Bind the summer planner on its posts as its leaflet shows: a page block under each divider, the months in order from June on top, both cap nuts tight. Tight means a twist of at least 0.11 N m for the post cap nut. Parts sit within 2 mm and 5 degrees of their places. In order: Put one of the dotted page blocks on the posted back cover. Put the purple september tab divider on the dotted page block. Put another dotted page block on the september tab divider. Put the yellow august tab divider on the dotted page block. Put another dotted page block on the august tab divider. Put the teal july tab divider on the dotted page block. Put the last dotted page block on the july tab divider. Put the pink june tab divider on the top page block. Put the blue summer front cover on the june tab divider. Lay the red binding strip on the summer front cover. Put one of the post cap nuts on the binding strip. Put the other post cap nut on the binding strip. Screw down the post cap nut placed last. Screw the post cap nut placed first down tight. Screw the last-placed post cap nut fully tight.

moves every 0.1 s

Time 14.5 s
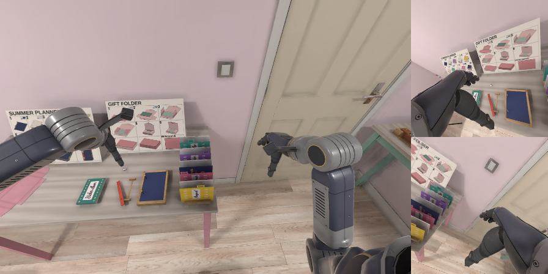C545 R551609336487599511496488599096t515488623i521606624m504606625r487607622l472604602e579627269 L426604338506599508561503421096t515512623i521394624m504394625r487393622l472396602e378564263

R500500499 L500499499
hold
Li501500500r500511501l500502501
Li502500500m501500500r500542494l502524507
R501499499 Lm502500500r502564467l506554496
Lr503552448l507562468
Li501500500r502525456l504538454
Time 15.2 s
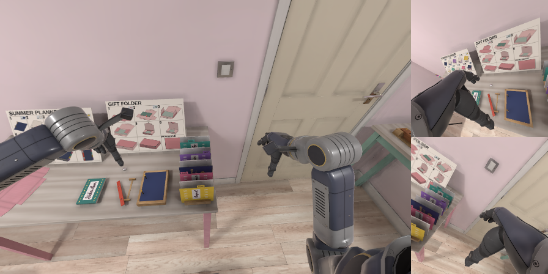C545 R551609336487599511496488599096t515488623i521606624m504606625r487607622l472604602e579627269 L426604338506599508561503421096t515512623i523394624m506394625r489457592l477449598e378564263

Ll502512462
Lr500500495l500500484
Lr500499495l501500495
Lr500500498
Ri501500500r500489501l500498501 Lr500500498
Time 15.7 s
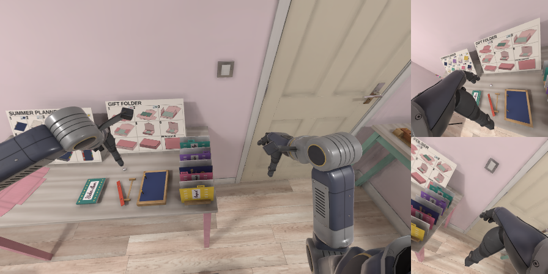C545 R551609336487599511496488599096t515488623i521606624m504606625r487607622l472604602e579627269 L426604338506599508561503421096t515512623i524395624m506394625r490460568l479461560e378564263

Ri502500500m501500500r500458494l502476507 Lr500500498l500500499
Rm502500500r502436467l506446496 Lr500500499
Rr503448447l507438468 Lr500499499
Ri501500500r502476456l504462454
Rl502488462
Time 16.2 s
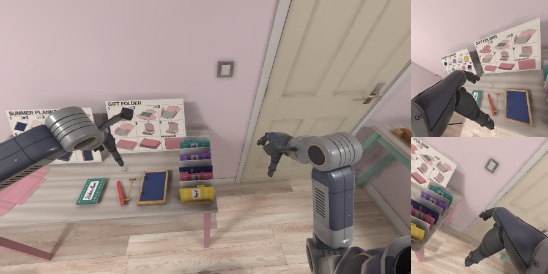C545 R551609336487599511496488599096t515488623i523606624m506606625r490539575l478538577e579627269 L426604338506599508561503421096t515512623i524395624m506394625r490460567l479461559e378564263

Rl500500484
Rr500501495l501500495
Rr500500498 B500504501
Rr500500498 B498515502
Rr500500498l500500499 B496529504
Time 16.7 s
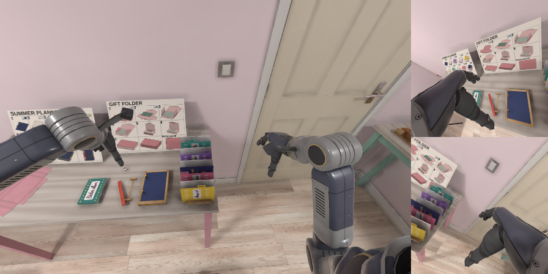C545 R550609336487598511496488599096t515488623i524605624m506606625r490540568l479539560e576627268 L425604338506599508561503421096t515512623i524395624m506394625r490460567l479461559e376564263

R494498497r500500498 B495541505
B494549507
L495501498 B494553507
B494553507
B494547506
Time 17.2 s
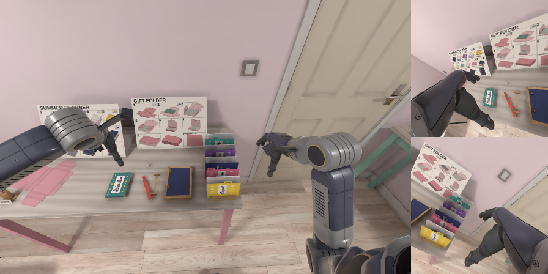C545 R551608336488599511496488599096t515488623i524605624m506606625r490540566l479539559e580627269 L426604338507599508561503421096t515512623i524395624m506394625r490460567l479461559e380564263

B495538505
B497526504
B499512502
hold
hold
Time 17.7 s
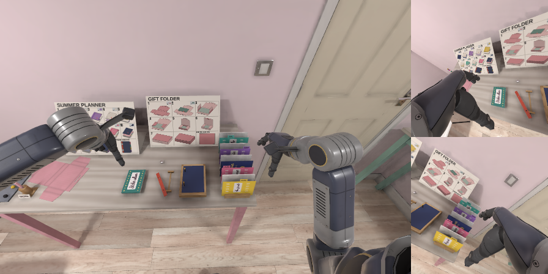C545 R552608336488599511496488599096t515488623i524605624m506606625r490540566l479539559e580627269 L427604339507599508561503421096t515512623i524395624m506394625r490460567l479461559e380564264

hold
hold
hold
hold
hold
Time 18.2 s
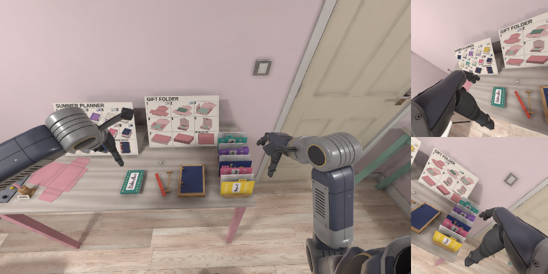C545 R551608336487599511496488599096t515488623i524605624m506606625r490540566l479539559e579627269 L426604338506599508561503421096t515512623i524395624m506394625r490460567l479461559e379564263

hold
hold
hold
R500503498e500503500 L500503498e500503501
R500509498e500510500 L499509498e500510501
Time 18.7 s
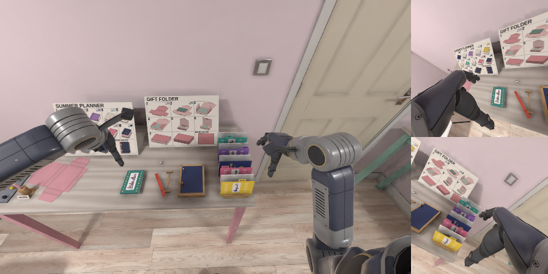C545 R551609336487599511496488599096t515488623i524605624m506606625r490540566l479539559e578627268 L426604338506599508561503421096t515512623i524395624m506394625r490460567l479461559e378564263

R500516499e500517501 L500516499e500518501
R500523500e498522498 L501522500e500522501
R501526500e497524495 L501526499e500524500
R501523499e498522496 L500524499e500523500
R500520498e500520499 L500519499e500520501
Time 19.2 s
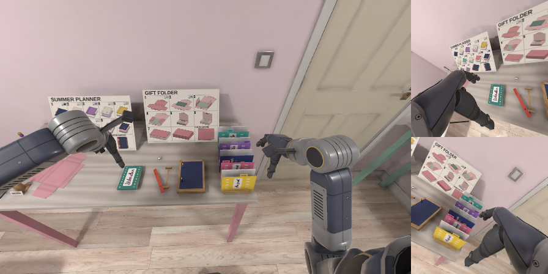C545 R551610336487599511496488599096t515488623i524605624m506606625r490540566l479539559e577628267 L426606338506599508561503421096t515512623i524395624m506394625r490460567l479461559e378565263

R500519498e500520501 L501518499e500520501
R501518499e501520502 L501518499e500520501
R501519499e501519502 L501519499e500520501
R501518499e502519503 L500517499e500519501
R500513499e505515507 L500512499e500516501
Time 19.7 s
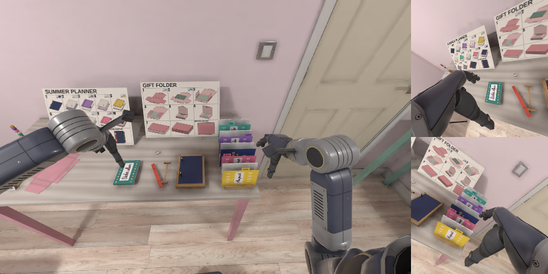C545 R551610336487599511496488599096t515488623i524605624m506606625r490540566l479539559e578629267 L426606338506599508561503421096t515512623i524395624m506394625r490460567l479461559e378566263

Re504507506 L500505499
hold
hold
hold
hold
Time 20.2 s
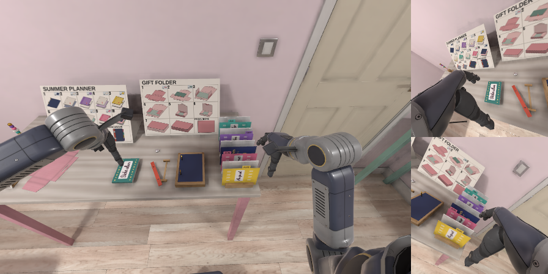C545 R551608336487599511496488599096t515488623i524605624m506606625r490540566l479539559e579627269 L426604339506599508561503421096t515512623i524395624m506394625r490460567l479461559e378564263

R508502518498500507500t500504501i500493501m500496500 L509508500506498495500t500496501i500507501m500504500
R515503537497501514500t500512501i500485501m500488500 L518517501512497490500t500488501i500515501m500512500
R518504544497501517500t500511501i500486501m500488500 L521520502514497489500t500489501i500514501m500512500
R518504545496501517500t500513500i500489500m500488500 L521519502514497489500t500487500i500511500m500512500
R518504544497501517500t500512500i500489500m500488500 L521519502514497489500t500488500i500511500m500512500e505534489
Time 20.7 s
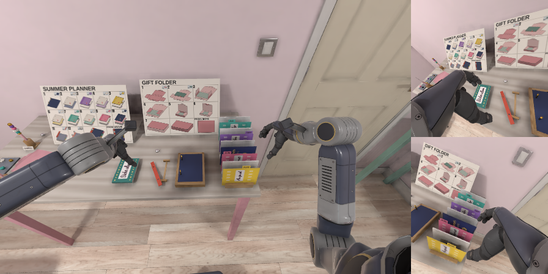C545 R557610354465594505499494600076t515500624i524590626m506593625r490540566l479539559e582623275 L435612340521594528565508425076t515500624i524410626m506407625r490460567l479461559e379578259

R518503543497502517500t500513500i500489500m500488500 L521520501514496488500t500487500i500511500m500512500e507535488
R517504543497502517500t500513500i500489500m500488500 L521521501514496488500t500487500i500511500m500512500e510538486
R517504544497501517500t500511500i500488500m500488500 L521522503514497489500t500489500i500512500m500512500e514541484
R515507544497502517500t500510500i500488500m500488500 L520527505514497489500t500490500i500505500m500512500e518542482
R512511541497502517500t500509500i500487500m500488500 L520531506514497489500t500492500i500506500m500505500e522541481
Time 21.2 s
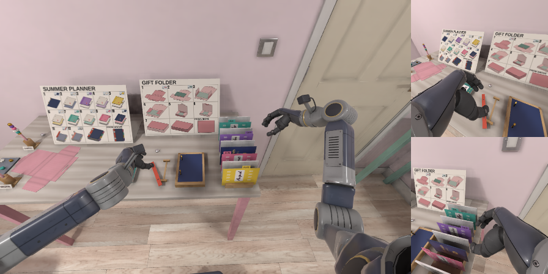C545 R565613378437578499502502600039t515519624i524571626m506574625r490540566l479539559e585613287 L447624344537577553572512432040t515481624i524427626m506426625r490460567l479461559e386599251

R503519532498502514500t500509500i500494500m500488500 L517534508511497492500t500498500m500505500e522535486
R495526522499502510500t500510500i500493500m501495500 L512535509507498495500t500497500e520527491
R490529513499501506500t500509500m500495500 L508533509504499497500t500497499i500503499m500503499r500500499e516520495
R488525506500501503500t500504500m500496500 L505528508503500498500t501489498i499506499m500506499r500500497l500499498e513514497
R490517501500501502500t500499500m500499500 L503518505502500499500t500499500i500501500m500501500r500500499l500499500e509509499
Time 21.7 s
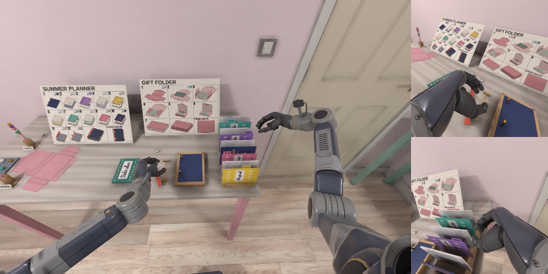C545 R562625389424565498502506600016t515531625i524561626m506563626r490540566l479539559e582611292 L454642349542565563575513436027t515474624i523432625m506432625r490460566l479461559e396613246

R495509499t500505499i500497499m500497499r500500499 L501510502t500495499i500502499m500503499r500500499l500500499e505505500
Rt500502500i500500499m500499500r500501500 Lt499504501i501497500m500497500r500500501l500500501e502502501
R499500499 Lr500500501
Ri500502500 Ll501500501
hold
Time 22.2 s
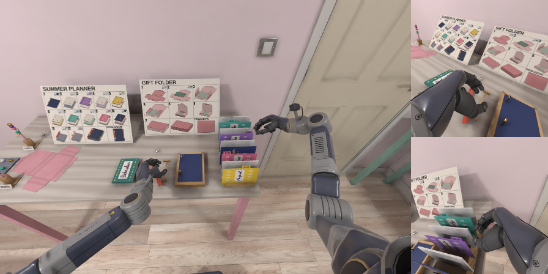C545 R560628390424565498503506600013t515533624i524561625m506561626r490541566l479539559e581612291 L454645350542565563576513436029t515475624i524431625m506431625r490460566l479461559e397614246

Lt500501500
R500499499
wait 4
R499499498 L499499498
R499498498
hold
hold
hold
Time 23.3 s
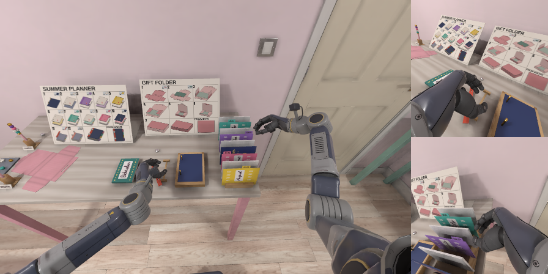C545 R560628389424565498503506600013t515533625i524561625m506561626r490541566l479539559e581613291 L454645350542565563576513436029t515475624i524431625m506431625r490460566l479461559e397614246

R494498499
R488497499
R485498499
R485500498
R487500498
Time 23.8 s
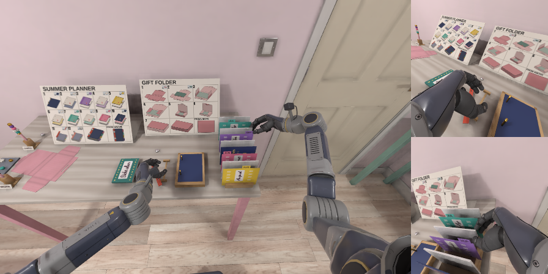C545 R555627389424565498503506600013t515533625i524561625m506561626r490541566l479539559e579614291 L454645350542565563576513436029t515475624i524431625m506431625r490460566l479461559e397614246

R490499499
R494499499
hold
hold
Rm501502500
hold
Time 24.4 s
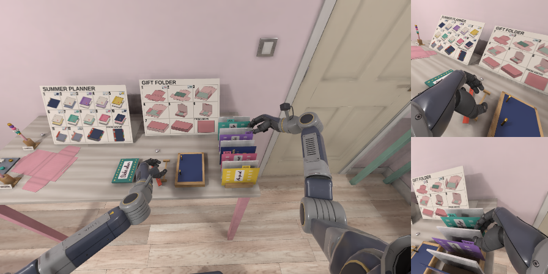C545 R552627389424565499503506600013t515533625i524561625m506560625r490541566l479539559e578615290 L454645350542565563576513436029t515475624i524431625m506431625r490460566l479461559e397614246

Rt500506500i500496500m500496500
hold
hold
Rt500505500i500496500m500495500
Rt500505500i500496500
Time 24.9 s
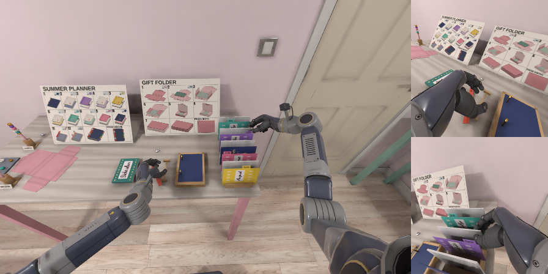C545 R552627389424565498503506600002t515539625i524556625m506555626r490541566l479539559e578615290 L454645350542565563576513436029t515475624i524431625m506431625r490460566l479461559e397614246

Rt500500499i500496500m500501500
R500498499t500504499i500499500m500499499
R500496500t501516495i499495498m499493497r500500498l500501499
R500495500t503528489i497490495m499487494r500500497l501500497
Rt504534483i496485493m499484491l501501497
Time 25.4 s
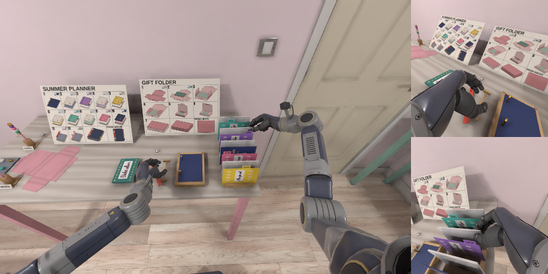C545 R552626389424565498503506600000t515541625i523555625m506554626r490541564l479539558e578614291 L454645350542565563576513436029t515475624i524431625m506431625r490460566l479461559e397614246

Rm499484491r500500497
Ri497484493r500500497l501501498
Rl500500498
R501492499t505531484r500500497l500500498
R501480500
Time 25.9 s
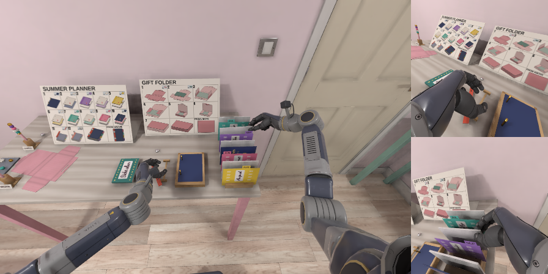C545 R552624389424565498503506600000t515542624i523555625m506554625r490540560l479540554e578614291 L454645350542565563576513436029t515475624i524431625m506431625r490460566l479461559e397614245

R500468501r500501497l500501498
R499458503
R499451504
R499450503t504531484r500501498l500501498e509476516
R494458498498503503500e506484510
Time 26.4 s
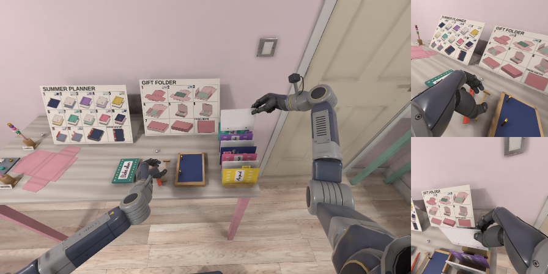C545 R551600392424564499504506600000t515542624i523555625m506554625r490542557l478541552e581605298 L454645350542565563576513436029t515475624i524431625m506431625r490460566l479461559e397614245

R487472491494508506500
R481488485491511509500m499483491r499501499
R478501481491512510500
R478508480491512510500
R479510480490512510500
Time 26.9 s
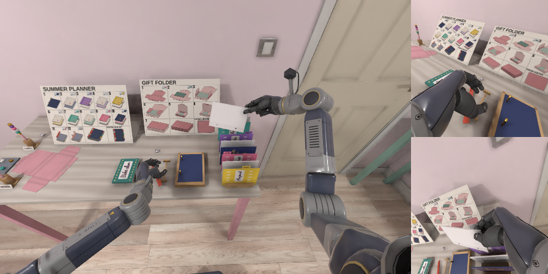C545 R540597383414551507522525594000t515542624i523555625m504553625r489543556l478542551e578612293 L454645350542565563576513436029t515475624i524431625m506431625r490460566l479461559e397614245

R479511481490512510500
R479511481490512510500
R478510480491512510500
R478510480491512510500
R478510480490512510500
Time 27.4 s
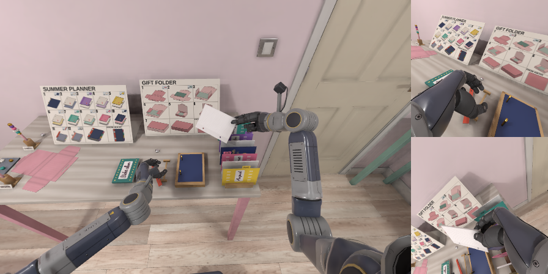C545 R528603373409537520537547580000t515541624i523555625m504553625r489543556l478542551e569623283 L454645350542565563576513436029t515475624i524431625m506431625r490460566l479461559e397614246

R479510480490511510500
R479510480490511509500
R478510480490512509500
R478510480491512510500
R478510480491512510500t503531484m500485491
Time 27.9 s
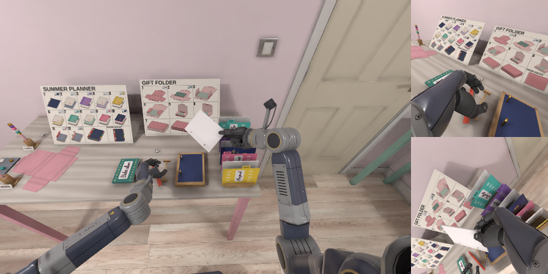C545 R516608363410525535543567560000t515541624i523555625m505553625r489543556l478542551e562630272 L454645350542565563576513436029t515475624i524431625m506431625r490460566l479461559e397614246

R478510480490512510500
R478510480490512510500
R478510480491512510500
R478510480491512509500
R479511481490512509500
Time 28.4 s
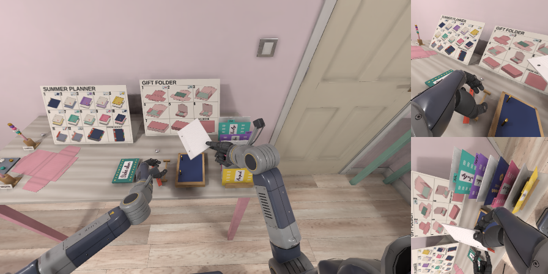C545 R504614353417518552541584536000t516541625i523554625m509553625r489543556l478542551e556633262 L454645350542565563576513436029t515475624i524431625m506431625r490460566l479461559e397614246

R480513482490512510500
R481516482491512510500
R482521483491512510500
R485527486491512510500
R490535490491511509500
